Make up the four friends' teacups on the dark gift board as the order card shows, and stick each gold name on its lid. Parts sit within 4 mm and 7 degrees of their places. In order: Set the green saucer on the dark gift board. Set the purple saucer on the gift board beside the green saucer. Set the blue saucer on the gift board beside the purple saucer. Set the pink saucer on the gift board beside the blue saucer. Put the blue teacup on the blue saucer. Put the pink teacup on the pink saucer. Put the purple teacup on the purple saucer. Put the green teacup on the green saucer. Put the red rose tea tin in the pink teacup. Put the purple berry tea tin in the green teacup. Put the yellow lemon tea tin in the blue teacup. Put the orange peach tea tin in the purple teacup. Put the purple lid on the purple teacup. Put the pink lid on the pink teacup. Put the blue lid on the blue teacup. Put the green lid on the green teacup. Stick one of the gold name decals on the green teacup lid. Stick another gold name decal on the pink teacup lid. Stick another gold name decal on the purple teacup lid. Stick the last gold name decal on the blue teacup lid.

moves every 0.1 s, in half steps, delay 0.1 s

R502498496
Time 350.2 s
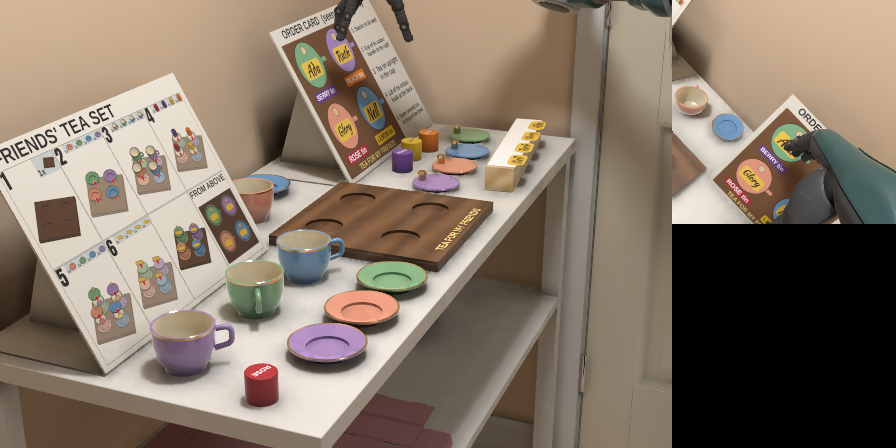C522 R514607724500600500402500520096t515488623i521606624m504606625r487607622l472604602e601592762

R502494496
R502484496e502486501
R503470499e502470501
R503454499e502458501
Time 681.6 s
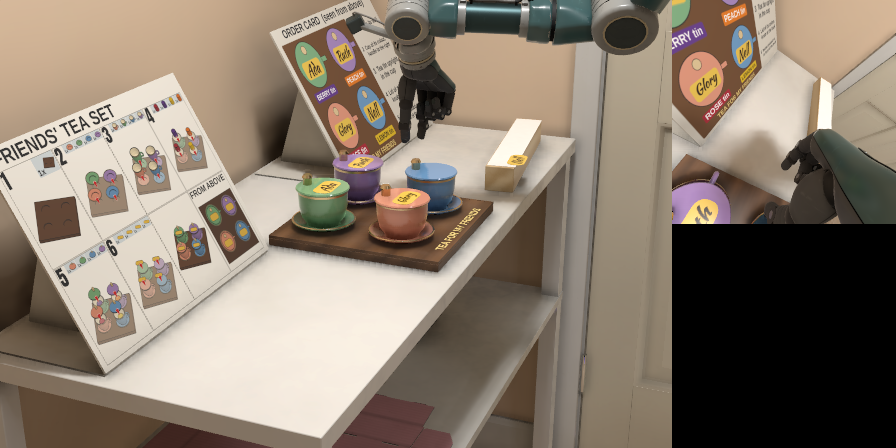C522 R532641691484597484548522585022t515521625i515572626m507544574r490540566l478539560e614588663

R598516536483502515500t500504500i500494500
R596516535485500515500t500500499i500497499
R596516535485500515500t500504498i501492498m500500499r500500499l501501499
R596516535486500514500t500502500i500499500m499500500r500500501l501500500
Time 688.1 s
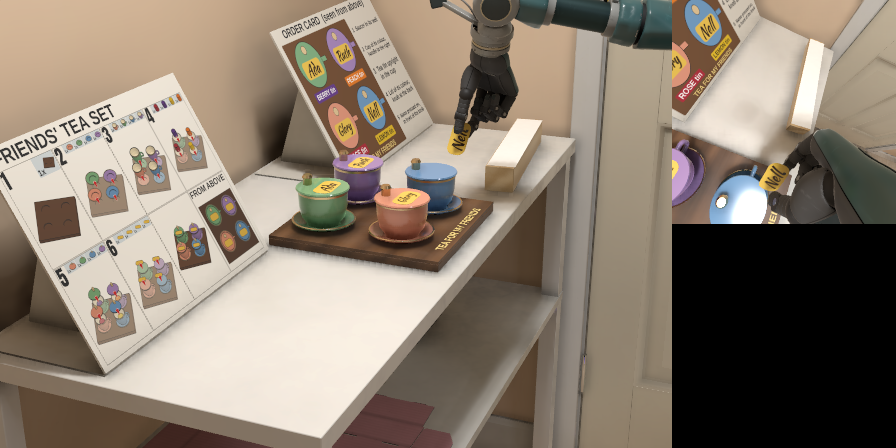C522 R544634672461589476547541578010t515530625i515569624m506542572r490541564l479538559e631594657

R462498452505502498500i500497501
R479512472504502500500i500496500r500499501
R491520485i500496500m500501501
R500516496
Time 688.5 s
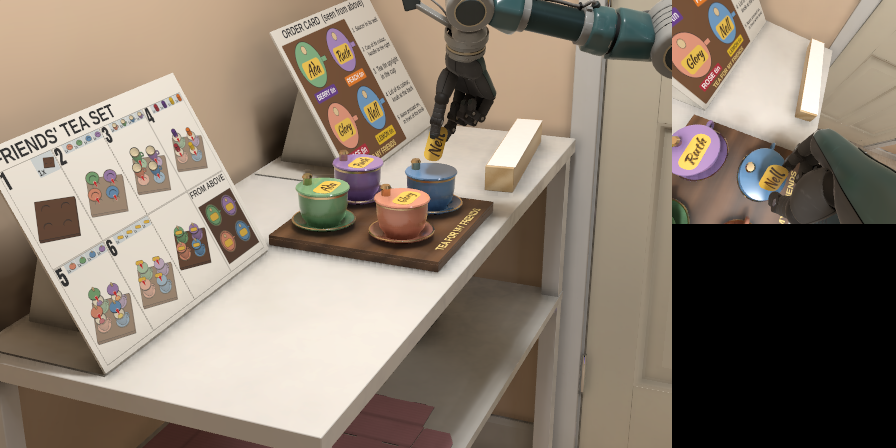C522 R536634664462591481549537579009t515530625i515566625m507543574r490541565l479539559e625596653

Ri500498500
R501500498i500498500
hold
hold
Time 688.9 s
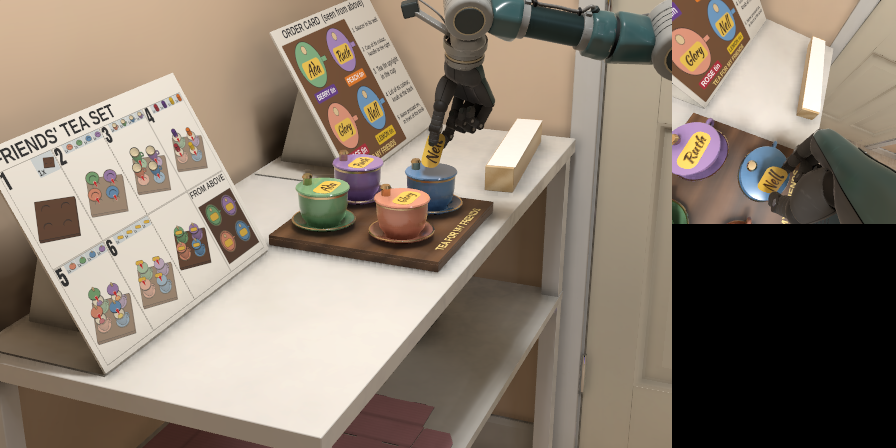C522 R536636664462590481549537579008t515530625i515563626m507544574r490540566l479539559e625596652

hold
R502502496501496498500
R499506497502494494500
R500510500508492492500
R499512502512492492500i500501500
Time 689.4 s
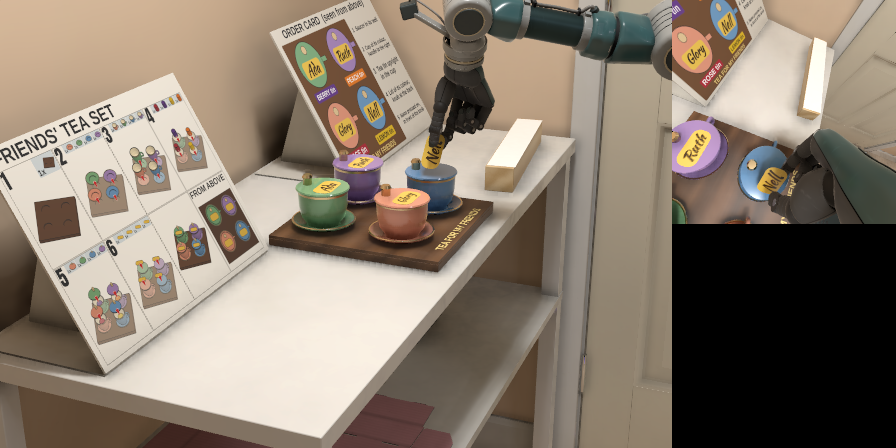C522 R536637664465592481548535580008t515530625i515562626m507544574r490540566l479539559e624595653

R502516501519494491500
R504516502524496488500
R503514499530498486500
R502512496534498486500
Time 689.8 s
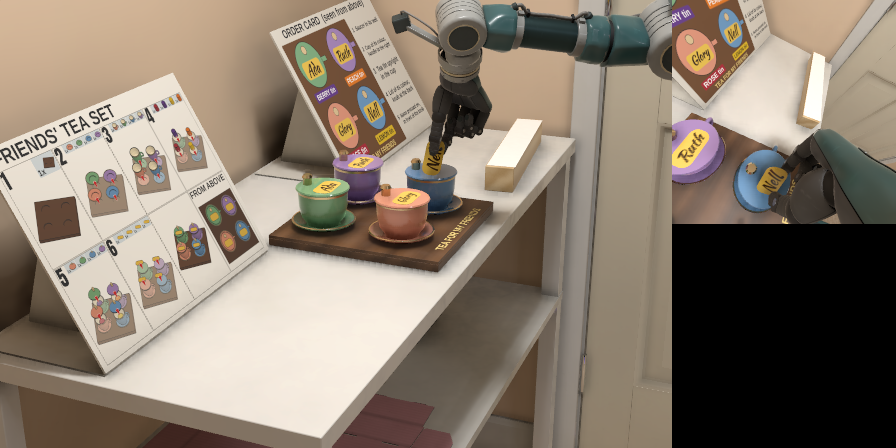C522 R537640665473596495547517587008t515530625i515563626m507544574r490540566l479539559e621595652

R498510495534498486500
R500510494529498488500e476496496
R500506496521498491500
R503504497513498495500
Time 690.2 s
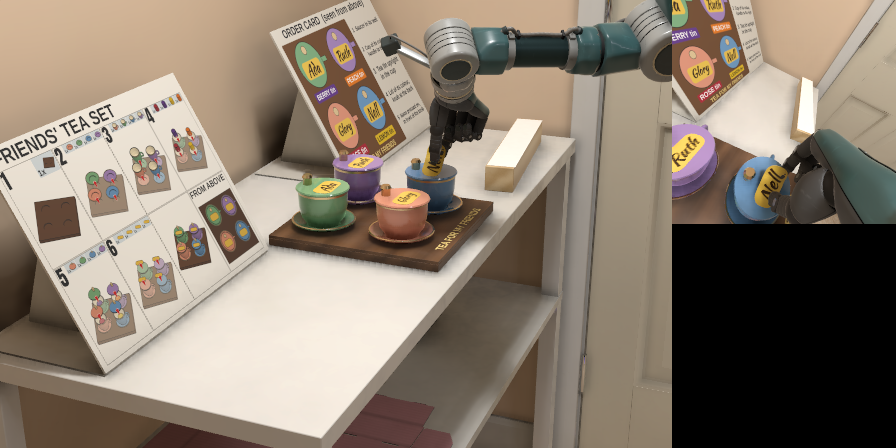C522 R537643665481597514546496589008t515530625i515563625m507544574r490540566l479539559e616595651

R501502498508498497500
R501500498503500499500
hold
hold
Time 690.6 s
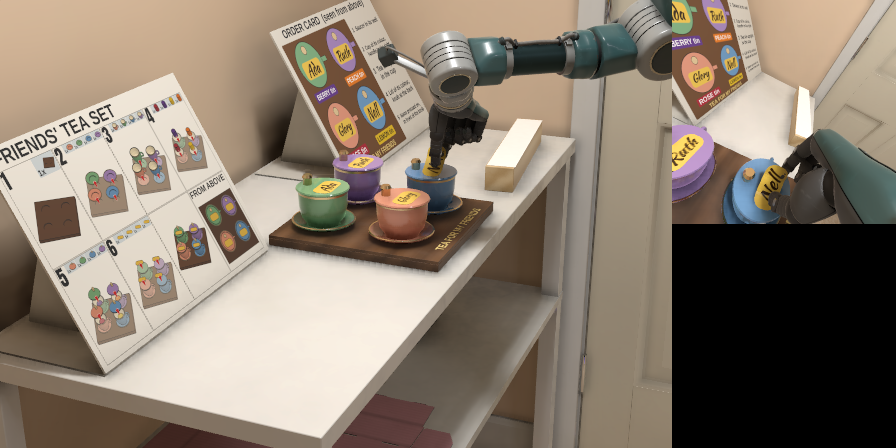C522 R537643666483597517545492589008t515530625i515563625m507544574r490540566l479539559e615595651

R503500499497498501500i499501499
R504502500496496500500
R506504500496494498500
R506506500499492497500
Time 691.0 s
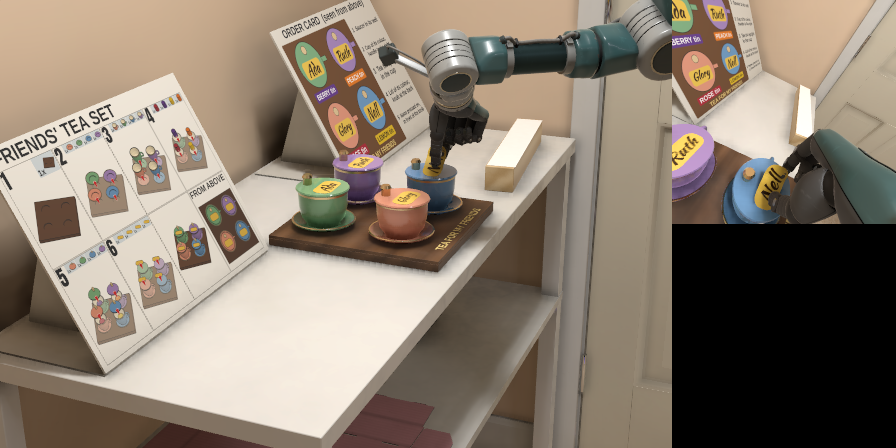C522 R538643666482597515543494590009t515530625i515564625m507544574r490540566l479539559e617595652

R504506500504492495500
R503508499510492496500i499500501
R501508498512494496500
R503506499510496498500
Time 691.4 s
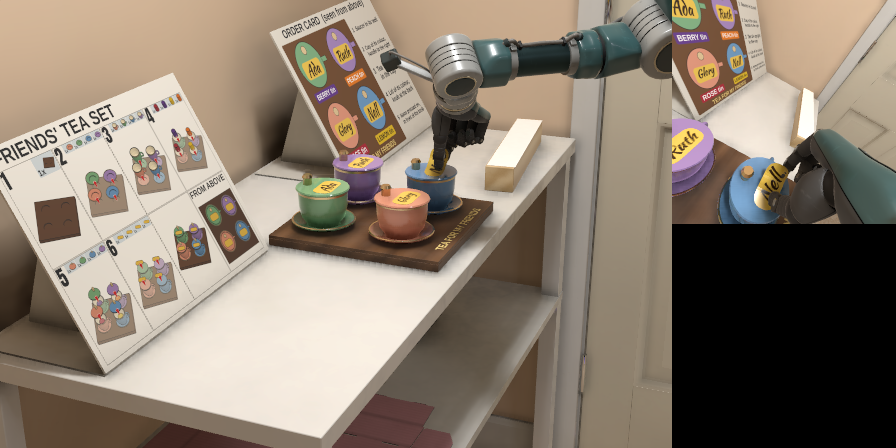C522 R538645666484597518539489592009t515530625i515564625m507544574r490540566l479539559e617595652

R503502497505500498500
hold
Ri500499500
R499500497
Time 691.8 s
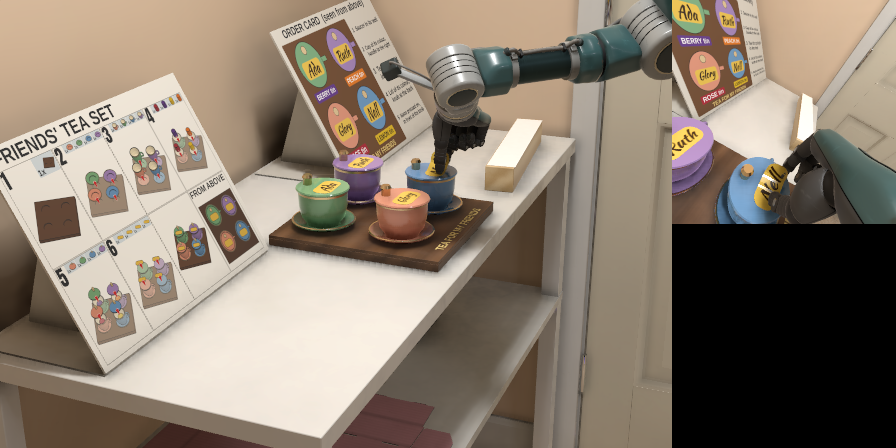C522 R539646667485597521538486591009t515530625i515564626m507544574r490540566l479539559e617595652

hold
hold
hold
hold
R501502498
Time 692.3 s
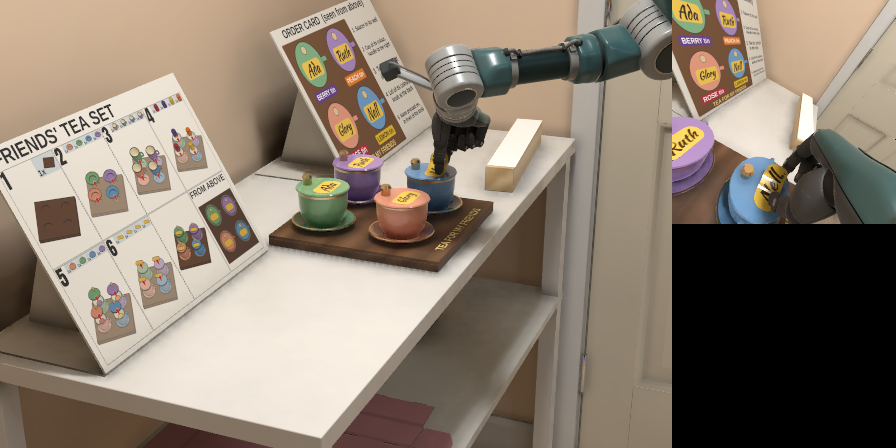C522 R538646667485597521538486591008t515530625i515563626m507544574r490540566l479539559e616595652

hold
R501504498i500500499
R503504499t500498500i500502499
R504502502
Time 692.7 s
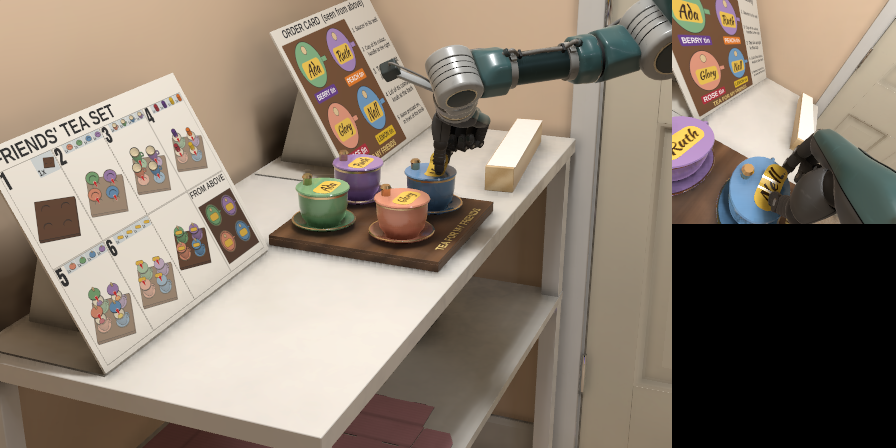C522 R538646667485597521538486591008t515530625i515563625m507544574r490540566l479539559e616595651

R505502504t500494500i499506500
R504502506t500494500i499506500
R504504506t500491500i499509500
R504504506t500492500i500505500
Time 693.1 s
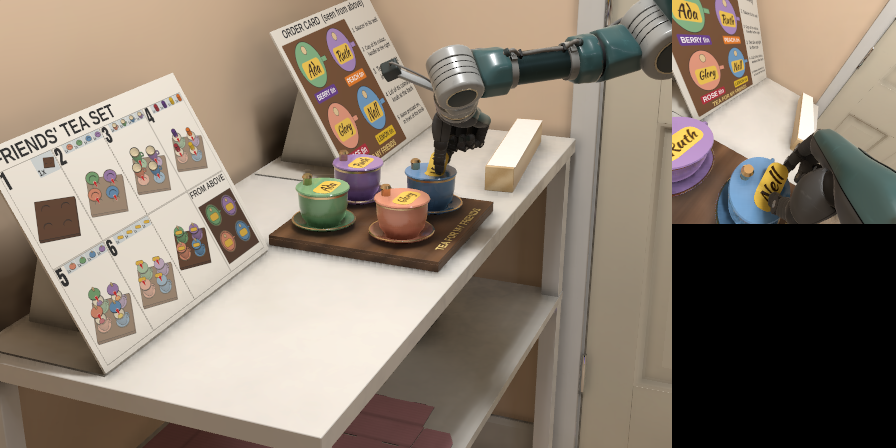C522 R539646668485597521538486591014t515527624i515568625m507544574r490540566l479539559e617595652

R507504505t500490500i500503501
R507502505t500491501
R505504504t500492501
R504504502t500493501
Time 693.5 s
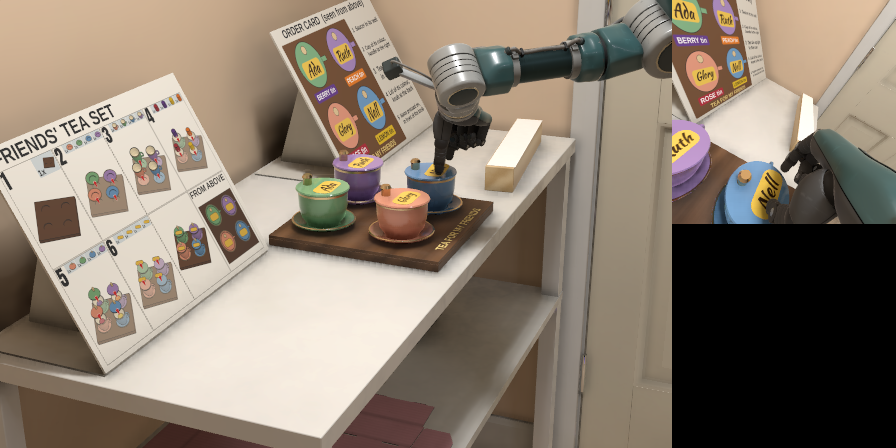C522 R539646669485597521538487591023t515520624i515573626m507544574r490540566l479539559e618594653

hold
R503504499
hold
Rt501497501
hold
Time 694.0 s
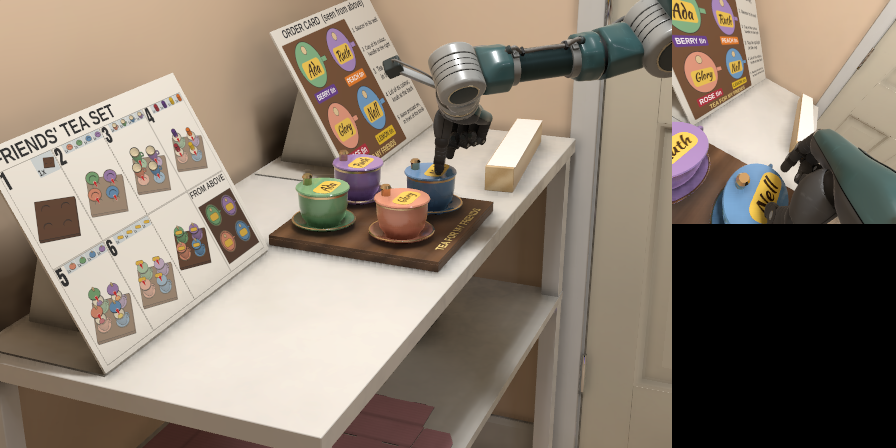C522 R539646670485597520538487591025t515518624i515573626m507544574r490540566l479539559e618594653

hold
R503498497t501498501
R502490496500500500500t501498500
R496486494497502503500t500499500
R491484490491504507500t499502500
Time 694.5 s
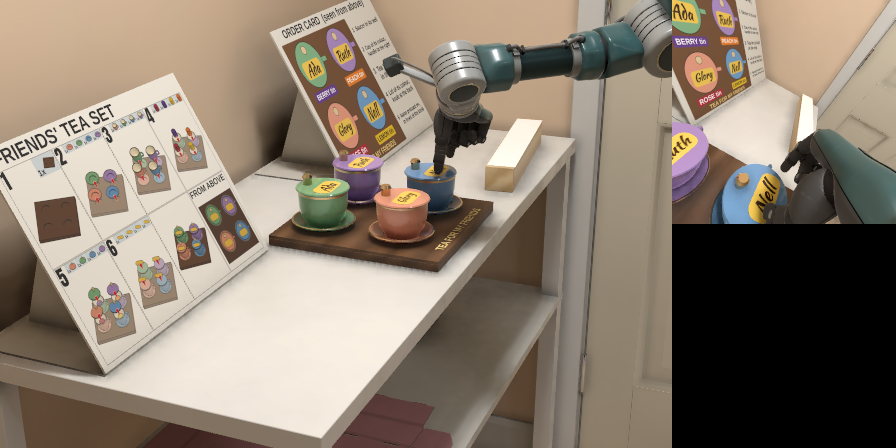C522 R539644669484597519539488591027t516517625i515573626m507544574r490540566l479539559e618594653

R485488483484508513500t499503500
R481492477479510515500
R479496476479510515500
R481500479481508514500
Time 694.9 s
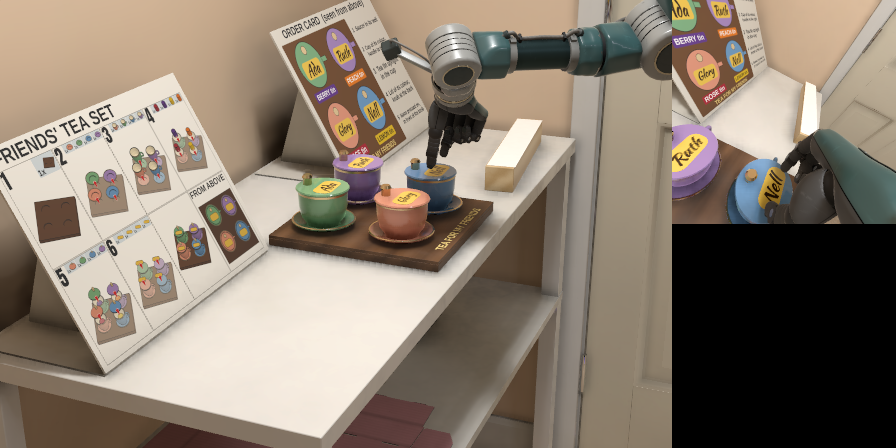C522 R535643665477597508545504589024t515519625i515573626m507544574r490540566l479539559e618595651

R486508481
R493516484494502504500
R496520488
R500518494
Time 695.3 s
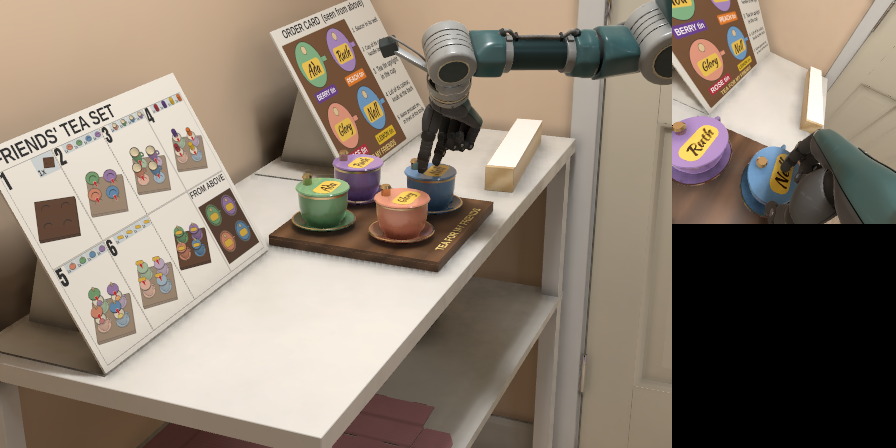C522 R533645662473596503546511588024t515519625i515573626m507544574r490540566l479539559e617596648

R502510496
hold
Ri500501500
R500506496
R498506495
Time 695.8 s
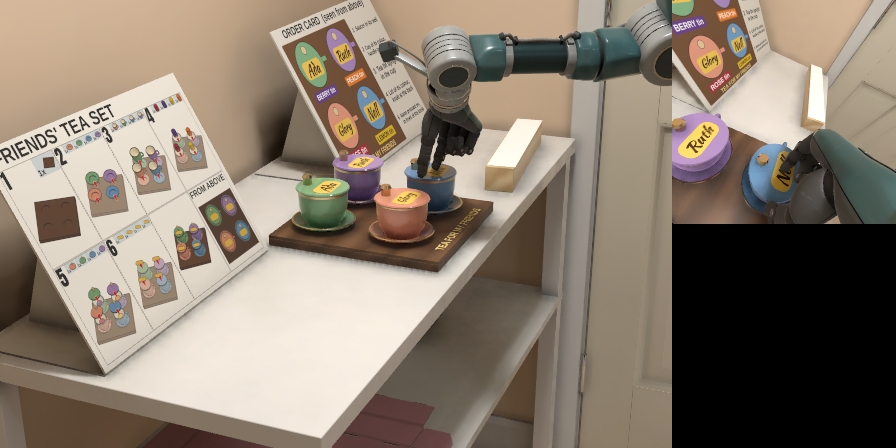C522 R533646662473596503546510588024t515520625i515572625m507544574r490540566l479539559e617596648

R498504495
R500498496i500501500
R501494498
R504492506
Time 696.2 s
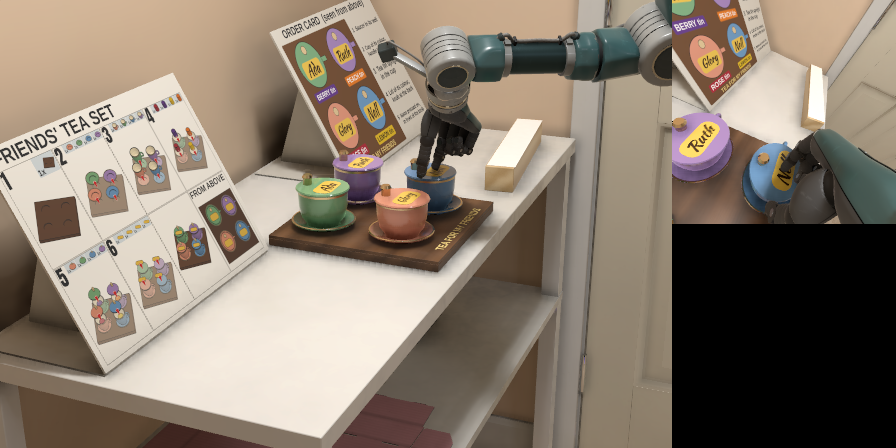C522 R532646662473596503546510588024t515520625i515574625m507544574r490540566l479539559e616596648

R511492515e511494520
R514496519i500499500
R512500518
R507508509
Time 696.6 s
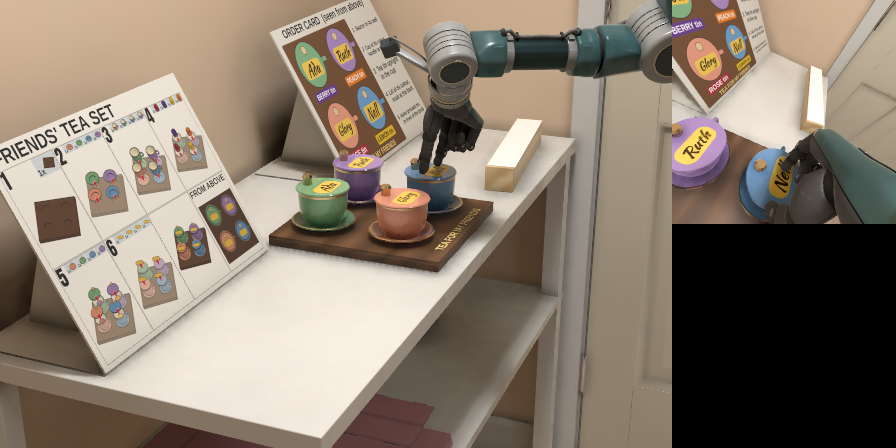C522 R534645665473596503546511588024t515520625i515574625m507544574r490540566l479539559e619595651

R501512503
hold
hold
hold
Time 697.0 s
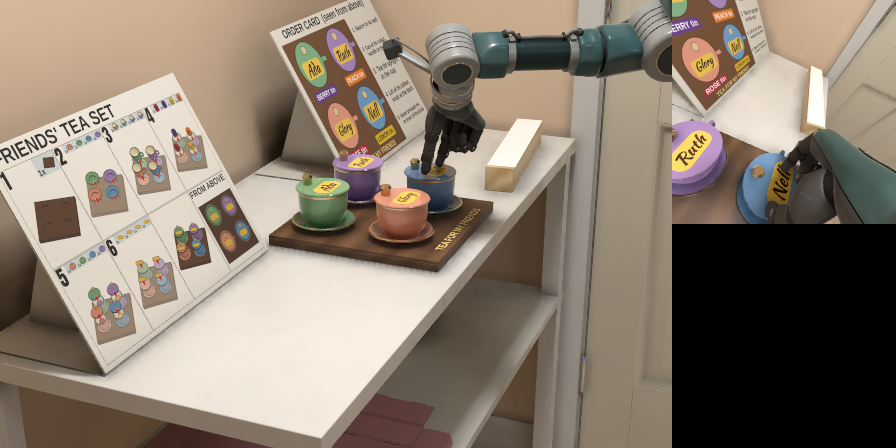C522 R535646666473596503546510588024t515520625i515573625m507544574r490540566l479539559e619595651

R502494496
R503482497497500501500t500504500i500498501
R510472502490502504500t500506499i500496500
R518468508481506509500t500506500i500495500
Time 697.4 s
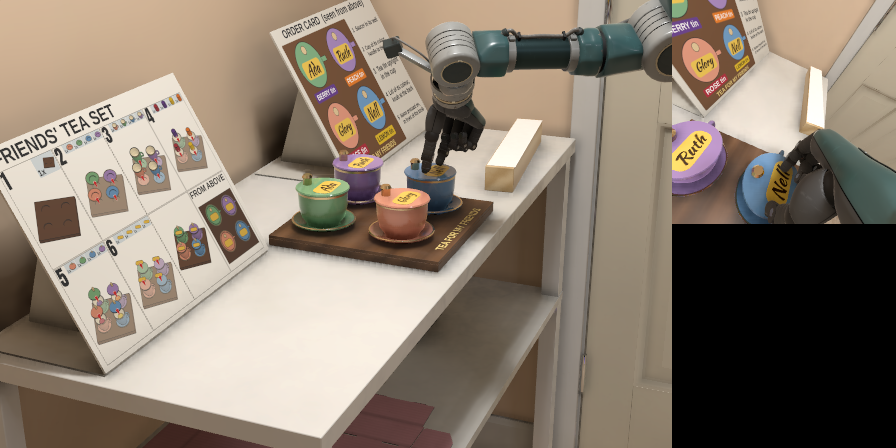C522 R535644666472596502546511588021t515522625i515572626m507544574r490540566l479539559e620595652

R526468511476508512500t500505500i500494500
R528468511474508511500t500504500i500495500
R520474508477506508500t501505499i501494499
R513482505485504505500t501515496i502485496m500500497r500500498l500501498
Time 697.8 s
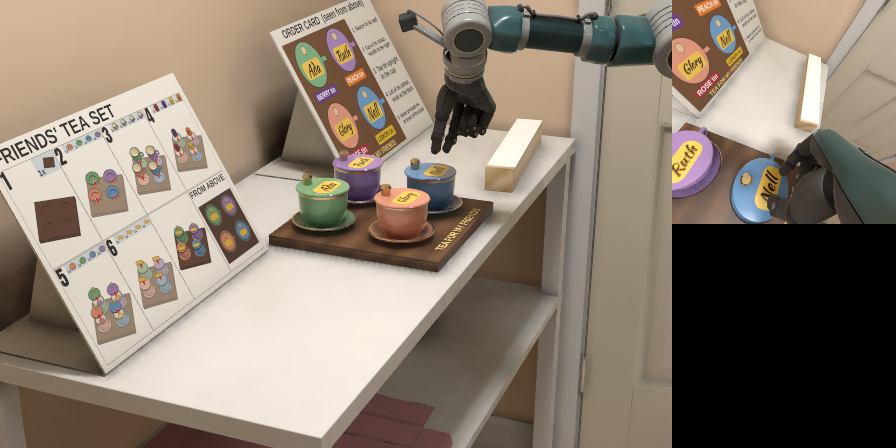C522 R540637668465593486549531581011t515529624i515565625m507544574r490540566l479539559e627595654

R506490500t500502499i500497499m499500500r499500500l500501500
Rt500506498i501493498m500500498r500500499l500501499
Rt499493502i499508502m500500502r500500501l500500501
Rm500500501r500500501
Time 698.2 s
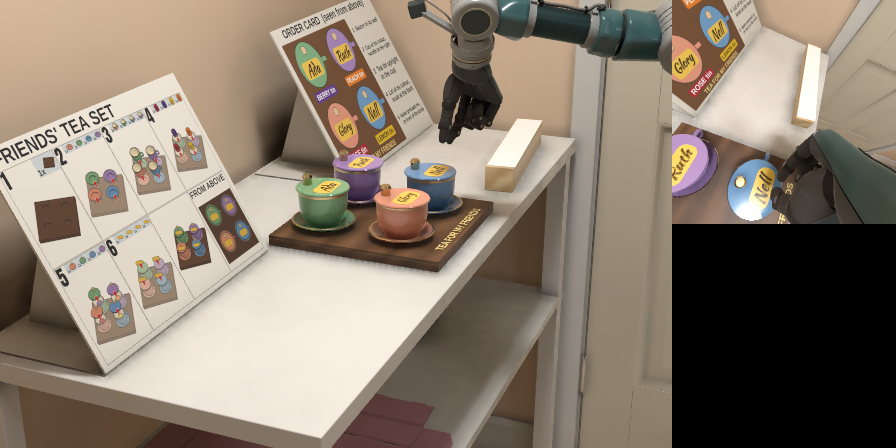C522 R540636669464592484550534580000t516535622i516557623m506544573r490540565l478540558e628595654

hold
hold
R499500497t500497500i499503500
R499502497t500492500i499508500
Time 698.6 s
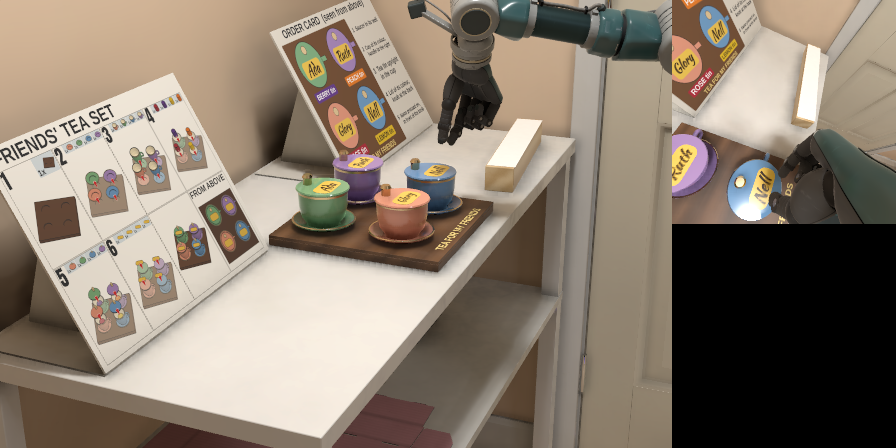C522 R540636669464592484550533580010t515529624i515564625m506544574r490540566l478539559e628595654

R497502497502500496500t500486500i499513500
R497504497502500494500t500483500i500517500
R493504497504500491500t500482500i500518500e480496507
R493506495506500490500t500482500i500517500
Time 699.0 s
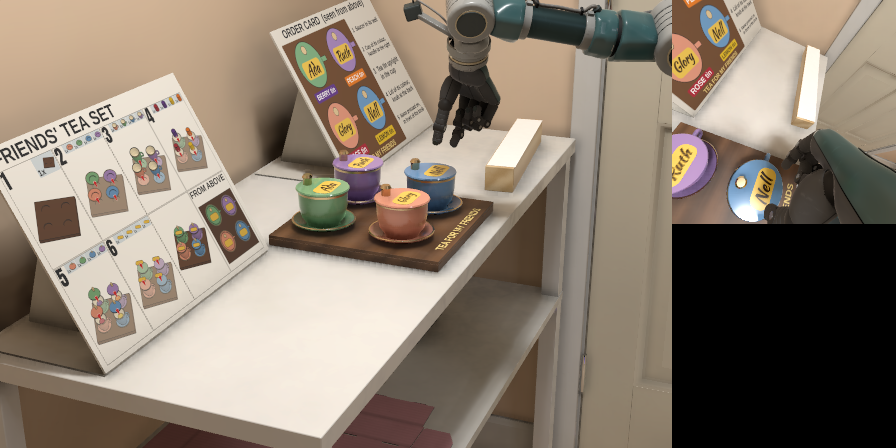C522 R539637669467593485551531581038t515511624i515583625m506544574r490540566l478539559e625595654

R491508496507498488500t500482500i500517500
R489512495506498485500
R488512497507498483500
R487512495507498483500
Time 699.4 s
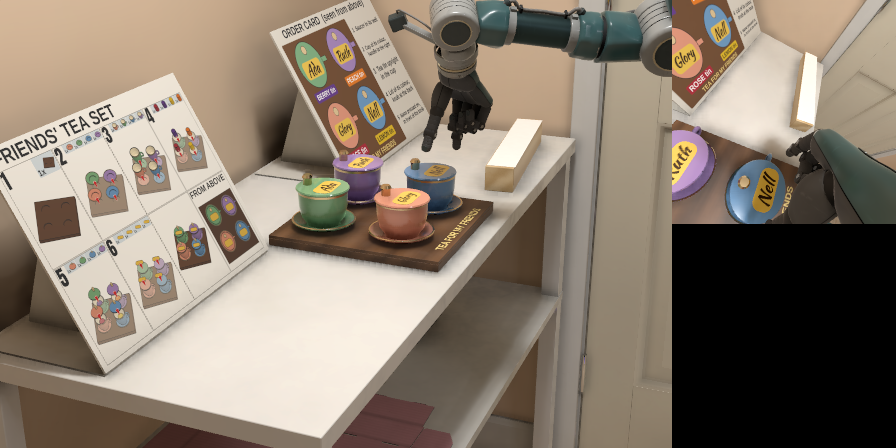C522 R538640669477597489553522582064t514493624i515600625m506544574r490540566l478539559e618594654

R487512495509498484500
R489512495509498482500
R487512495509498482500
R489510495507498483500
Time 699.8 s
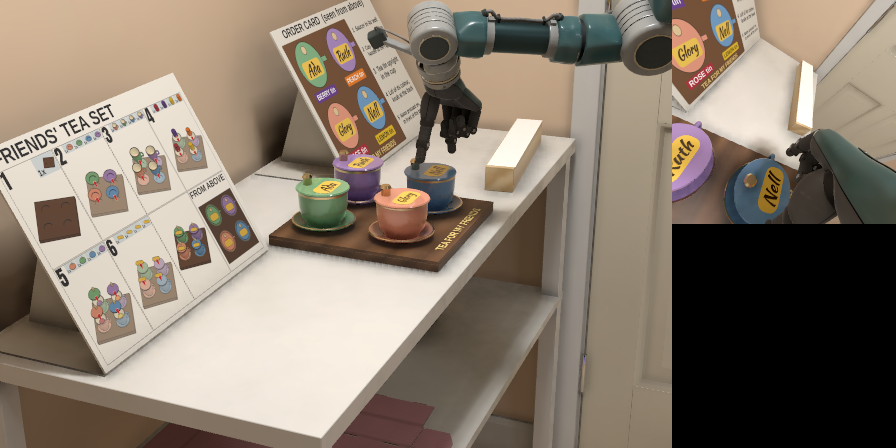C522 R535642669489599495553510584064t514493624i515600625m506544574r490540566l478539559e611593653

R489510495505500487500
R493508497506500490500
R493506497506498492500
R495506496503498493500
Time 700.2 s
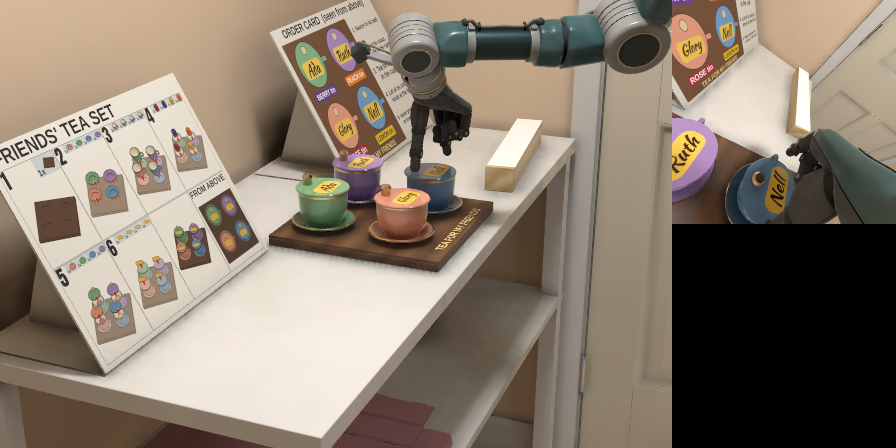C522 R534644668497600499553503585064t514493624i515600625m506544574r490540566l478539559e605592651

R497502497502500494500
R499500497t500498499i500503499
R501500498
hold
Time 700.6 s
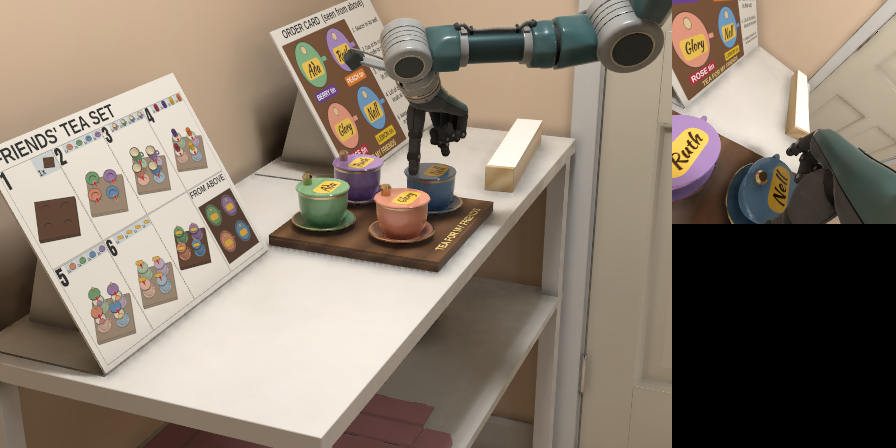C522 R533645668500600500553500585066t514492624i515603625m506544574r490540566l478539559e603592650

Rt501499500
hold
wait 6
R501506498
R501512498
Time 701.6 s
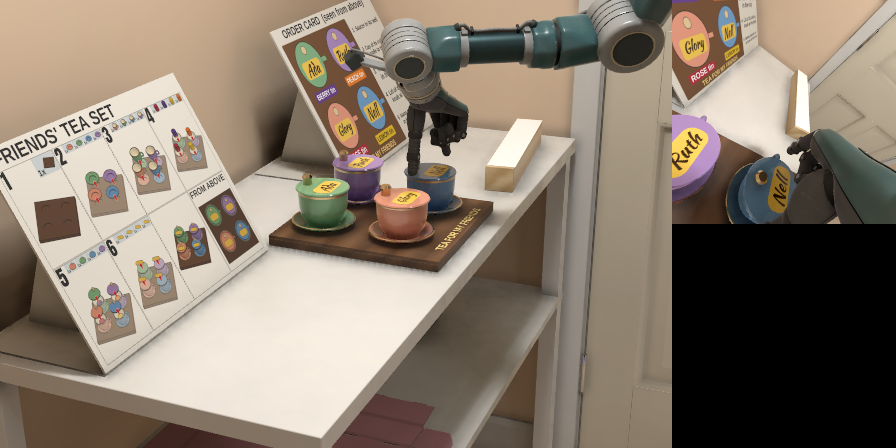C522 R533646668500600500553500585068t515491624i515603624m506544574r490540566l478539559e603592650

R502516496
R502516496
hold
hold
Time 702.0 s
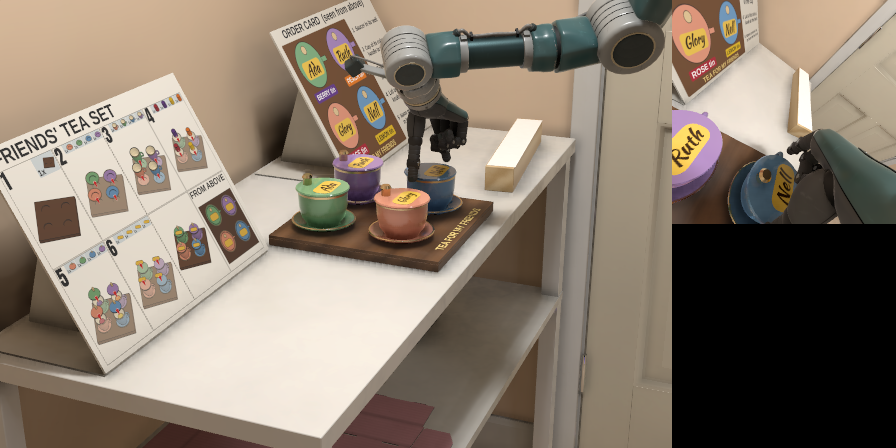C522 R533649668500600500553500585068t515491624i515603624m506544574r490540566l478539559e603592649

hold
Rt500508501i501491501
Rt500513501i501486501
Rt500513500i500487500
Rt500504500i499500500
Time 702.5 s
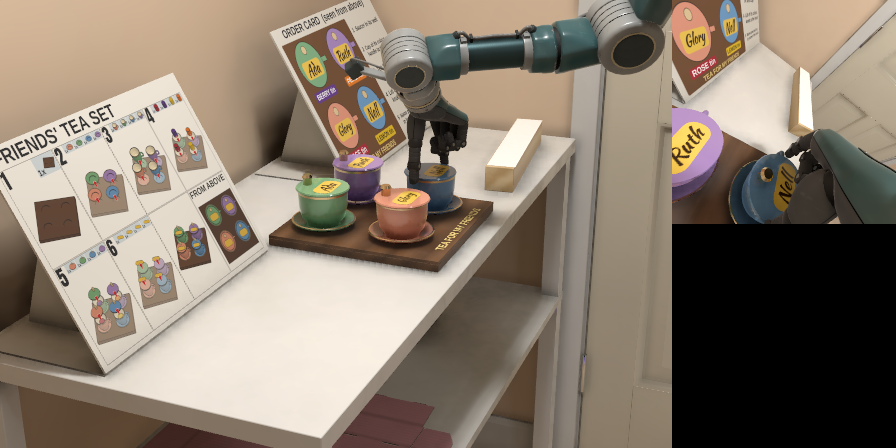C522 R533649668500600500553501585055t515499624i515593625m506544574r490540566l478539559e603592649

Rt500502501i500496501m500500499r500500499
Rt500503501i501494501m500500497r500500497l501500497
Rt500505501i501491501
Ri500493501m500500497r500500497
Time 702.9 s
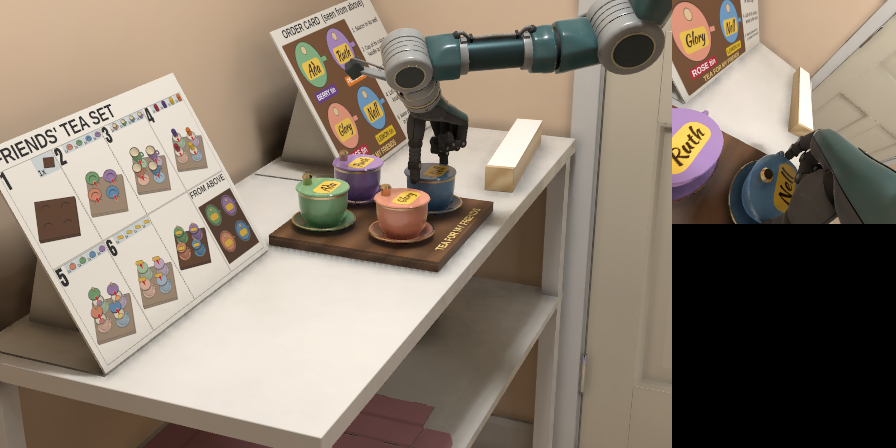C522 R533649668500600500553500585055t515498625i515593625m506544572r490540563l479539557e603592650

Rm500500497r500500497l500500498
Rt500507501m500500497
Rm500500497r500501498l500501498
R501500498
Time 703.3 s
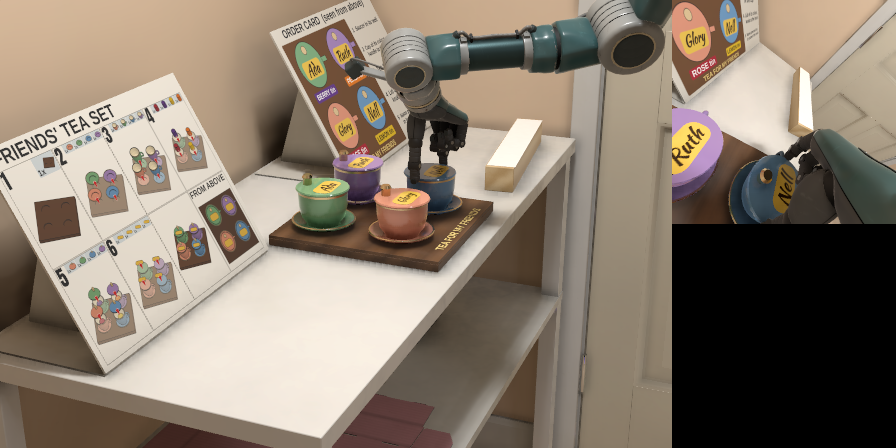C522 R533649668500600500553501585055t515498625i515593626m506544569r490540561l479539555e603592650

hold
Rt500506500m500500499r500501499
R502500496
R502500494
hold
R502498494
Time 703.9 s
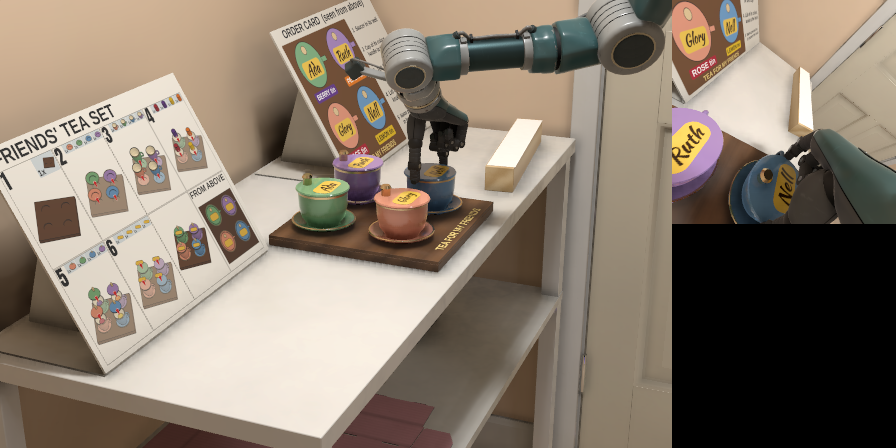C522 R533649668500600500553500585055t515498624i515593626m506544566r490542559l479540554e603592649

hold
Rt500505501i501496500
Rt500502500i500499500
R502498496t500499500i500501500
R502496496t500498500
Rt500498500i500501500
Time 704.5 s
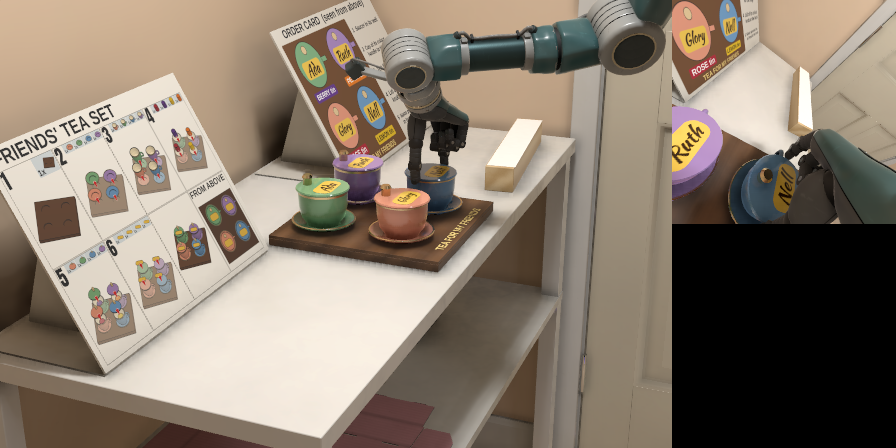C522 R533648668500600500553500585057t515497624i515595625m506544566r490542559l479540554e603592649

R501496498t500497500i500502500
R501494498t500495500i500505500m500500501r500500501l500500501
R501490498t500494499i500507499m500500504r500499503l500499502
R500484500m500500506r500498503l501498503
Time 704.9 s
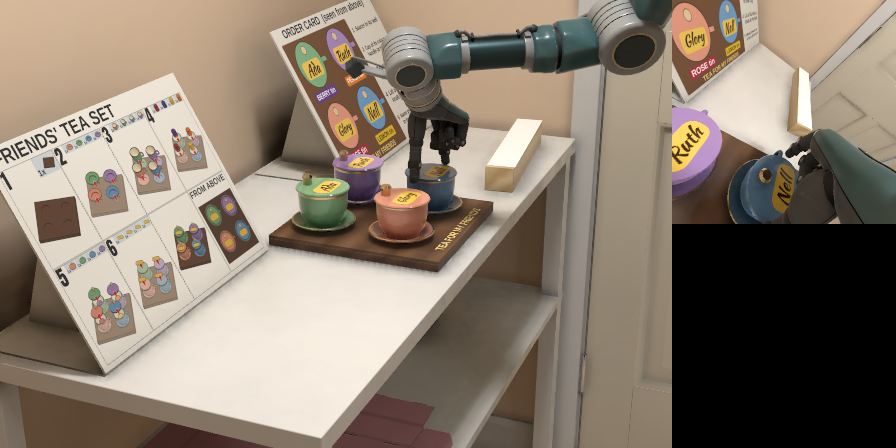C522 R533647668500600500553501585066t515491624i515601625m506544569r490541561l478540555e603592649

R500476500t500499500m500500505r500498503l501498503
R500470500i500501500m500500503r500500502l500500502
R498472499m500500502r500501503l500500502
R500480500r500500502
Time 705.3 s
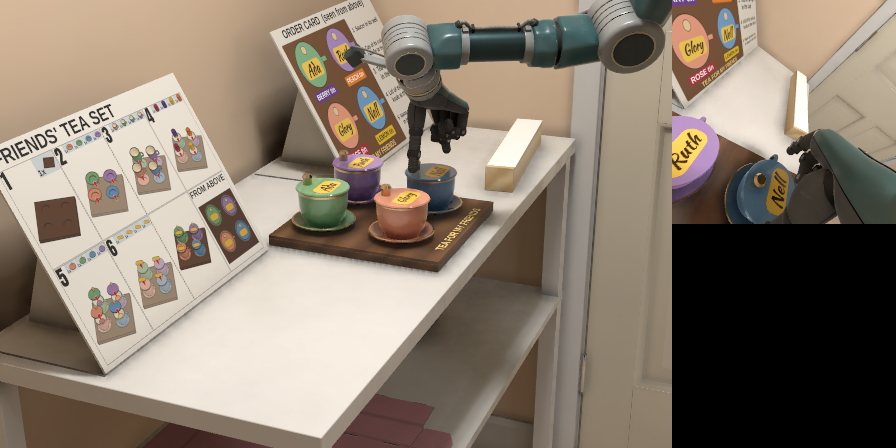C522 R533643668500600500553501585068t515490624i515603625m506544573r490540564l479539558e603592651

R500488500r500500502l500500501
Rl500501501
hold
R502500496
hold
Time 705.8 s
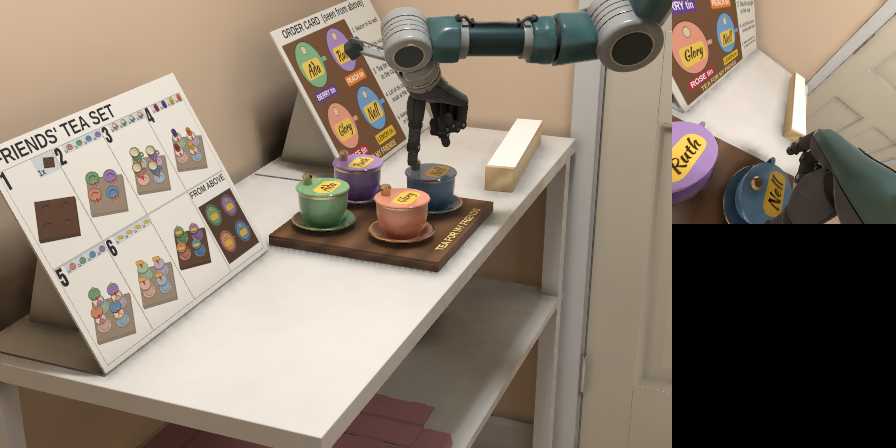C522 R533641668500600500553500585068t515490624i515603625m506544574r490540566l479539560e603591651

hold
hold
R502500496
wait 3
R499486497
R498474495500498500500e498518452
R504452495499500502500t500497499i500503499e502536401
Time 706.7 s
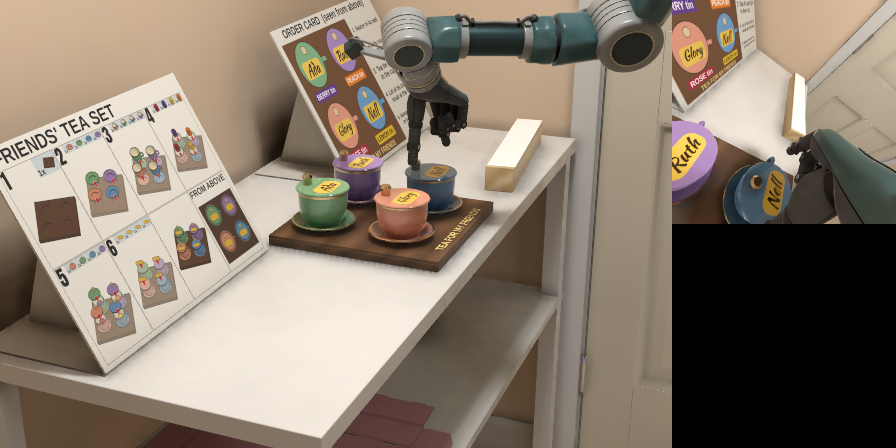C522 R532639668499600500553501585068t515491624i515603625m506544574r490540566l479539560e603592648

R516438492498500506500e504538376
R535426493494502515500e521530398
R554426494490504524500e540526419
R569428496487506531500e549522434
